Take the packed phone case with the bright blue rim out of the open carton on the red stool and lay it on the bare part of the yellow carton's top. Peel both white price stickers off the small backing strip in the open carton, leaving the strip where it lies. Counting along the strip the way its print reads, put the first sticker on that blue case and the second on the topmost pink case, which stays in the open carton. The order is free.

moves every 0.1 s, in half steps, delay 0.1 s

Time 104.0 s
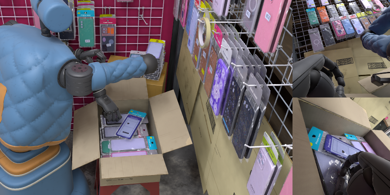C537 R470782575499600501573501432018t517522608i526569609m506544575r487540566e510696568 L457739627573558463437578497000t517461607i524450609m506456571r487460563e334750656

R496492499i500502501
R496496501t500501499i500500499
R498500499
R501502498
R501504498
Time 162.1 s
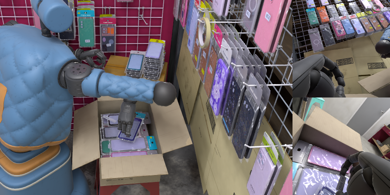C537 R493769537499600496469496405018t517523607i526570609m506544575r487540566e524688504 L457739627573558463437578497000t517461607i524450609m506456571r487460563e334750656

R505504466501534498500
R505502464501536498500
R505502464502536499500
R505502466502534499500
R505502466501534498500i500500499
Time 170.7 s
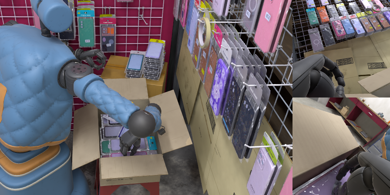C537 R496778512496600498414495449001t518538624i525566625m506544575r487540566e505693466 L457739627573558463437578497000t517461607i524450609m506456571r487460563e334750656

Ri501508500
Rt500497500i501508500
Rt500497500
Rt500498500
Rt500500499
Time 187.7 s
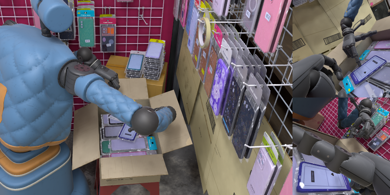C537 R506771554482596521437472573044t625510537i529601625m506541565r487537559e507692469 L470752587520597488408523532011t518473608i526435609m506456575r487460566e386754640

L511542457515508522500e552478485
L510548461513506520500e548468504
L508552469510504517500e540466515
R498496499 L503548482506502510500e520474520
L500538494e503484521
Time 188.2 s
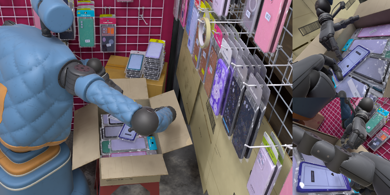C537 R506771554482596521437472573044t625510537i529601625m506541565r487537559e507692469 L473766578500600500408500539011t518473608i526435609m506456575r487460566e399747638

L498520499e496494514
L498506501
hold
hold
L498514499499498498500
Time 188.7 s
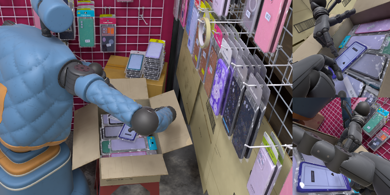C537 R506771554482596521437472573044t625510537i529601625m506541565r487537559e507692469 L473770577500600500408500539011t518473608i526435609m506456575r487460566e399746641

L499532502499494496500
L499542504500492494500
L499542504497494495500
L498532501499496498500
L498520499
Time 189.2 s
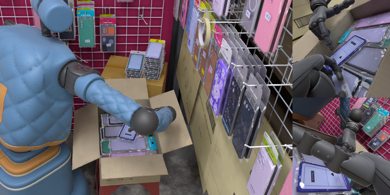C537 R506771554482596521437472573044t625510537i529601625m506541565r487537559e507692469 L473780578503600498406504534011t518473608i526435609m506456575r487460566e394750640

L498512499
L499508502
hold
L498502501
Lt499501501
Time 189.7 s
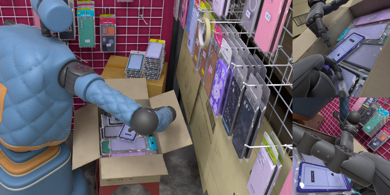C537 R506771554482596521437472573044t625510537i529601625m506541565r487537559e507692469 L473783578504600498406504534011t518472607i526435609m506456575r487460566e393751639

hold
hold
hold
L498502501501500502500
L500502500
L500502500501500502500t499502502
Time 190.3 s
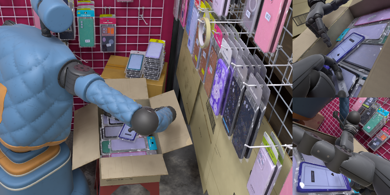C537 R506771554482596521437472573044t625510537i529601625m506541565r487537559e507692469 L473783578503600499406503534010t517472607i526435609m506456575r487460566e393751639

L498502501501500504500
L498502501501500504500
L499502502503500503500
L498502501503500503500t499502502
L498504501501500502500
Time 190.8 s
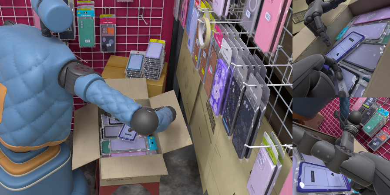C537 R506771554482596521437472573044t625510537i529601625m506541565r487537559e507692469 L473783578500600500406500534011t517473607i526435609m506456575r487460566e395750638

hold
L498502501
hold
Li500499501
hold
L498504501
L498506501
L498508501
L498510501
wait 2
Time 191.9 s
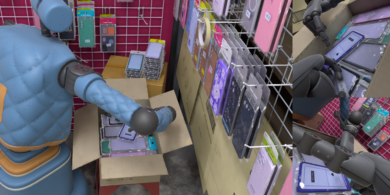C537 R506771554482596521437472573044t625510537i529601625m506541565r487537559e507692469 L474783578499600500406499534011t517473607i526435609m506456575r487460566e395750638

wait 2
Lt500496501i500504501
Lt500496500i500505500
L495508503500500500500
Lt500498500i500499500
hold
L496508501502500501500t500499501i500498501
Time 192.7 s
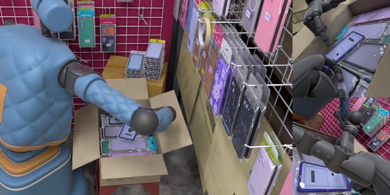C537 R506771554482596521437472573044t625510537i529601625m506541565r487537559e507692469 L474783578500600499406500534005t517469607i525439608m506456575r487460566e395750638

Lt500499501
L496508501501500498500t500498501
hold
L495506503t500498501
hold
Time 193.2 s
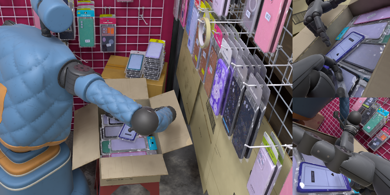C537 R506771554482596521437472573044t625510537i529601625m506541565r487537559e507692469 L474783578501600499406501534002t518466606i525437608m506456575r487460566e394751638

hold
Lt499499502
hold
Lt499499501
L496508501t500499501
Lt500499501
hold
Lt500499501
Lt500499501
hold
L496508501500500500500
Lt499499501
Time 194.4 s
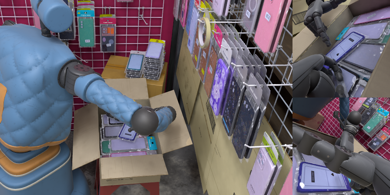C537 R506771554482596521437472573044t625510537i529601625m506541565r487537559e507692469 L474783578501600499406501534000t518460606i525437608m506456575r487460566e394751639

L496506501500500500500
L496506501501500498500
L496506501501500498500t500499501
L496506501501500498500t500502501i500501500m500500499
L496506501501500498500i500502500m500500497r500500498
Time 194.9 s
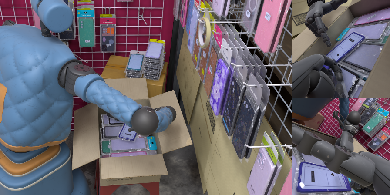C537 R506771554482596521437472573044t625510537i529601625m506541565r487537559e507692469 L474783578503600498406504534000t517458606i525437608m506456575r487460566e393751639

L495506503501500498500t500502501r500500497
Lm500500497
L496506501499500498500m500500497r500500497
hold
hold
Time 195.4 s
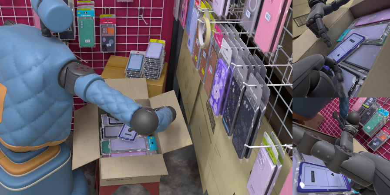C537 R506771554482596521437472573044t625510537i529601625m506541565r487537559e507692469 L474783578506600498406506534000t518458606i525438608m506456571r487460563e392752639

L496506501501500498500
hold
L495504503501500498500
L496504501499500498500
L496504501
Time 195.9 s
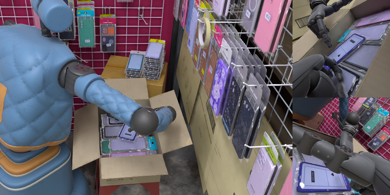C537 R506771554482596521437472573044t625510537i529601625m506541565r487537559e507692469 L474783578508600497406508534000t518458605i525438609m506456570r487460562e391752639

L496504501501500498500
L496504501501500498500m500500499r500499499
L496504501499500498500
hold
hold
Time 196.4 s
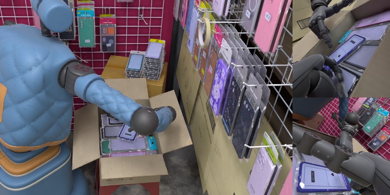C537 R506771554482596521437472573044t625510537i529601625m506541565r487537559e507692469 L474783578510599496406511534000t518458605i525438609m506456569r487459561e389753640

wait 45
L500504500t500502501
L502504501t500508503i500499500m500500502r500501502
L502502499t500514503i501495500m500500505r500501504
L502500499t500517502i501493500m500500506r500501505
L502498499t500515502
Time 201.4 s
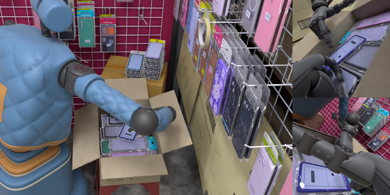C537 R506771554482596521437472573044t625510537i529601625m506541565r487537559e507692469 L474783577510599495406511534000t518462605i525437609m506456571r487460563e390753639

L500496500501500502500t499515502r500500502
L498494501503500505500t499512502
L496492501503500505500t499509502
L496492501503500505500t499504500
L494494500503500505500t500499500
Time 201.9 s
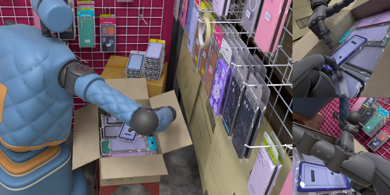C537 R506771554482596521437472573044t625510537i529601625m506541565r487537559e507692469 L474782578507600497406508534021t517482608i526431609m506456575r487460567e392752639

L493496502501500504500t500495500e509492506
L493496502t500495500
L493498502t500496500
L492498500
hold
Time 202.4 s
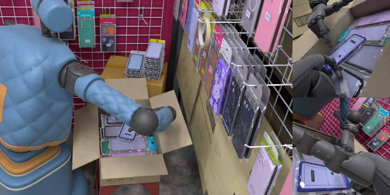C537 R506771554482596521437472573044t625510537i529601625m506541565r487537559e507692469 L473782578504600498406505534018t517478608i526431609m506456575r487460567e393751640

hold
hold
L498498499501502498500
L498496499500504494500
L500496500498506493500
L500498500496506493500
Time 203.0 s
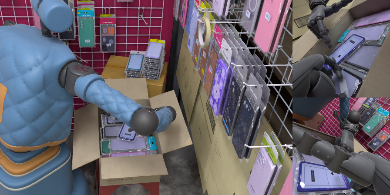C537 R506771554482596521437472573044t625510537i529601625m506541565r487537559e507692469 L473781578506600498407506535017t517477608i526431609m506456575r487460567e392751641

L500498500496504493500
L499496498498504493500
L499496498498504491500
L498500499498504493500
L501502498499504496500
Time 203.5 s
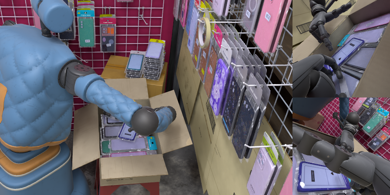C537 R506771554482596521437472573044t625510537i529601625m506541565r487537559e507692469 L473781578513599494409514539017t517477608i526431609m506456575r487460567e389752642

L503502497
L508502494500504500500
L512502493500506500500
L513500491500506500500
L513500491498504499500
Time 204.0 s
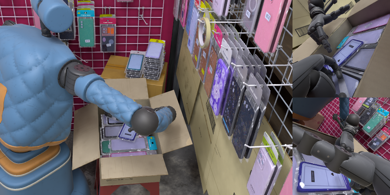C537 R506771554482596521437472573044t625510537i529601625m506541565r487537559e507692469 L475782576514599493411516543016t517477607i526431609m506456575r487460567e391751642

L513500491498504499500
L513500491500506500500
Lt500500501
L501500498
hold
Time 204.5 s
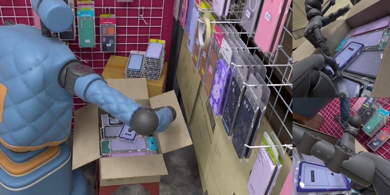C537 R506771554482596521437472573044t625510537i529601625m506541565r487537559e507692469 L479782574513599492413515547016t517476607i526431609m506456575r487460567e394750641

hold
L502500499
L505496497
L502490499t500501501
L496486501502498501500
L486488507503496503500
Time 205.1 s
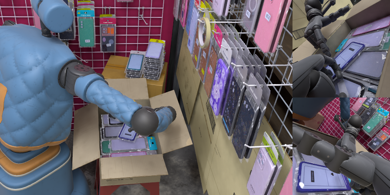C537 R506771554482596521437472573044t625510537i529601625m506541565r487537559e507692469 L480781574513599492413515547016t517476608i526431609m506456575r487460567e395749640

L478494513504494507500t500500499
L473498516505494512500
L473500516505494512500
L480504511504494507500
L488506505
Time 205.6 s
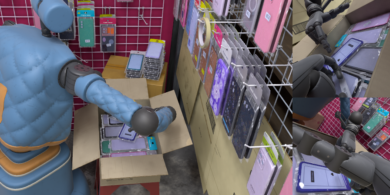C537 R506771554482596521437472573044t625510537i529601625m506541565r487537559e507692469 L474781578506600497409506542016t517476607i526431609m506456575r487460567e394749642

L494504500499500502500
hold
hold
hold
L500500500
L500504500
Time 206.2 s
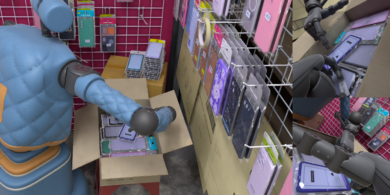C537 R506771554482596521437472573044t625510537i529601625m506541565r487537559e507692469 L473782578504600498409505541016t517476607i526431609m506456575r487460567e393749642

L498504499
L498502499
hold
Lt500500501
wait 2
L498502501502500501500
L498502499503500503500
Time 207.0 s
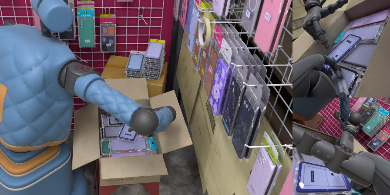C537 R506771554482596521437472573044t625510537i529601625m506541565r487537559e507692469 L473783578504600498409505541016t517476607i526431609m506456575r487460567e393750642

L498502499
L498502499501500504500t499501501
hold
L498502501501500502500
L498502501503500503500t500501501
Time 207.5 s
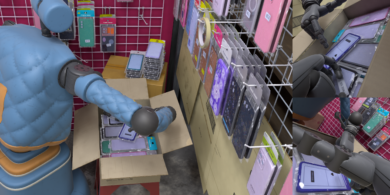C537 R506771554482596521437472573044t625510537i529601625m506541565r487537559e507692469 L473783578501600499409501542016t517476607i526431609m506456575r487460567e395749641

L498502501503500505500t500502502
hold
L498502501
Li500499501
hold
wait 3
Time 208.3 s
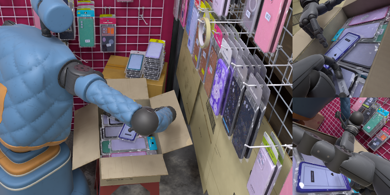C537 R506771554482596521437472573044t625510537i529601625m506541565r487537559e507692469 L473783578498600500409499542016t517476608i526431609m506456575r487460567e396748641

L498504501i500499501
L498506501
L498508501
Lt500502501
L496508501
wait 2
Lt500496500i500504500
Lt500495500
L495508503501500498500
Lt500501500i500500501
Lt500501500i500501500m500500498r500500499
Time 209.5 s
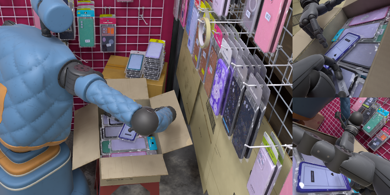C537 R506771554482596521437472573044t625510537i529601625m506541565r487537559e507692469 L473783578500600500409500542011t517473607i526434608m506456575r487460567e396749641

Lm500500497r500500497
Li500501500
L496506501500498500500m500500497r500500497
hold
L495506503500500500500
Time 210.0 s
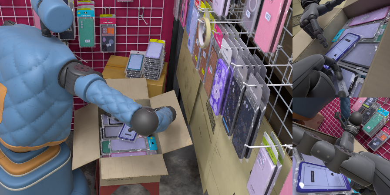C537 R506771554482596521437472573044t625510537i529601625m506541565r487537559e507692469 L473783578500600500409500541011t518473606i526435608m506456572r487460564e395749641

Lt500499501i500502500m500500498r500499498
hold
hold
hold
L498506501501500498500
Le497498505
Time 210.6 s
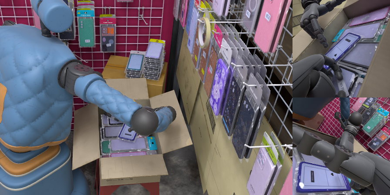C537 R506771554482596521437472573044t625510537i529601625m506541565r487537559e507692469 L473783578500600499409501541011t517473606i526435608m506456569r487459561e395749641

L496506501501500498500
L495506503499500498500
hold
L496504501499500498500
hold
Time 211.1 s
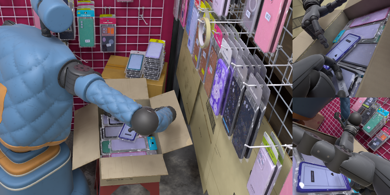C537 R506771554482596521437472573044t625510537i529601625m506541565r487537559e507692469 L473783578503600498409503542010t517472606i526435608m506456569r487459561e394749642

L498504501499500498500
hold
L496506501499500496500i500502500
hold
L496504501t500500501
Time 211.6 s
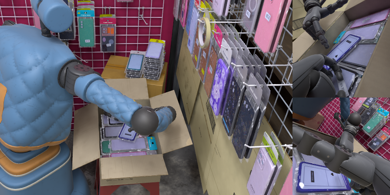C537 R506771554482596521437472573044t625510537i529601625m506541565r487537559e507692469 L473783578506600497409506542010t517472606i526435609m506456569r487459561e393750642

L498504501499498498500t500500501i500503499
hold
L498504501499500496500t500500501i500499500m500500506r500501505
L498504501
L498504501499500498500r500501505
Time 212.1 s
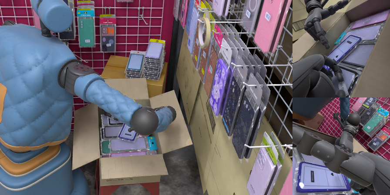C537 R506771554482596521437472573044t625510537i529601625m506541565r487537559e507692469 L473783578507600496409508541008t517471606i525437608m506456570r487459562e392750642

L498504501499500498500t500501502r500500502
hold
L498504501499500498500t500501503
hold
L498504501501498498500t499502503
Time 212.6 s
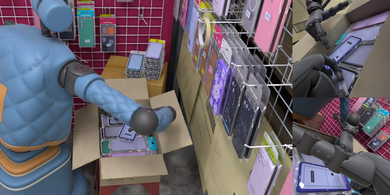C537 R506771554482596521437472573044t625510537i529601625m506541565r487537559e507692469 L473783578509599495410510541008t518471606i526435609m506456575r487460567e391750643

Lt499502503
L496506501t499503503
hold
L498504501
L498500501
L498496501501500502500t499504503
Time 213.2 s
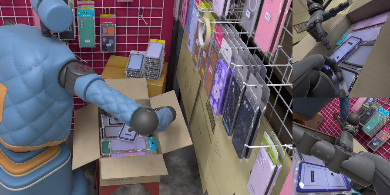C537 R506771554482596521437472573044t625510537i529601625m506541565r487537559e507692469 L473782578510599495409511541008t518470607i526435609m506456575r487460567e390751643

L498494501
hold
L498496499500500500500t499502500
hold
L498498499
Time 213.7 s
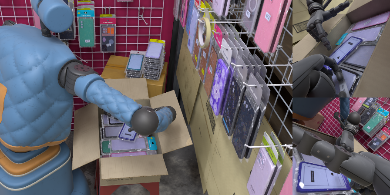C537 R506771554482596521437472573044t625510537i529601625m506541565r487537559e507692469 L473782578508600496409509541011t517473610i526435609m506456575r487460567e391750643

Lt501499498
hold
Lt501502498i500497500
L498496501501500502500t500505500i500494500
L496496501503500505500
L498496499503500505500t500503500
L500498500503500505500
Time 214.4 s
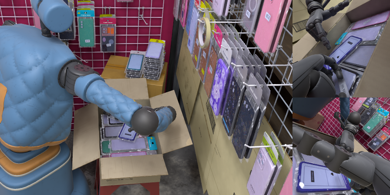C537 R506771554482596521437472573044t625510537i529601625m506541565r487537559e507692469 L473781578507600497409507541017t517477608i526431609m506456575r487460567e392750643

hold
L498498499
hold
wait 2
L495498503500502500500
L492500506
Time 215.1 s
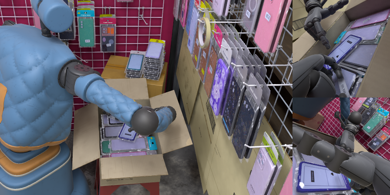C537 R506771554482596521437472573044t625510537i529601625m506541565r487537559e507692469 L473782578504600498409505541018t517478607i526430609m506456575r487460567e393749642

L493500504
L496502501
L498504499
hold
L498500499
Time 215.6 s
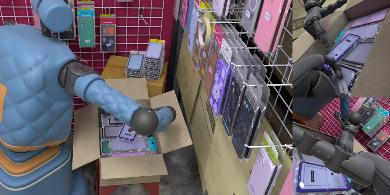C537 R506771554482596521437472573044t625510537i529601625m506541565r487537559e507692469 L472783579504600498409505542018t517478607i526430609m506456575r487460567e392749643

hold
Lt500500501
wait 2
L500500500
L502500499
L505500497
L505500497t500500501
L503500497
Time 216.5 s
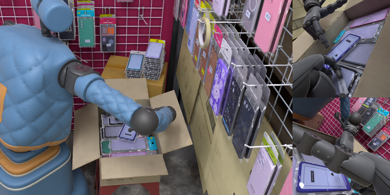C537 R506771554482596521437472573044t625510537i529601625m506541565r487537559e507692469 L473783578504600498409504542018t517478607i526430609m506456575r487460567e393749642

L502500499
L502502499
hold
hold
hold
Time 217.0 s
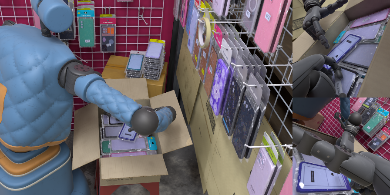C537 R506771554482596521437472573044t625510537i529601625m506541565r487537559e507692469 L474783578504600498409504542018t517477607i526430609m506456575r487460567e394749642

hold
hold
hold
hold
hold
